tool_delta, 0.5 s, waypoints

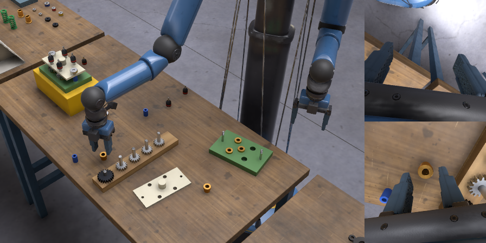R -275 1162 1111, 1 100 0, 95 -1 -31, 42. L 442 1119 1196, 0 100 0, 95 0 -32, 94. Base. Camera 1215, 0 68 73, 100 0 0

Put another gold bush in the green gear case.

R500500524 L500500500 B500500500
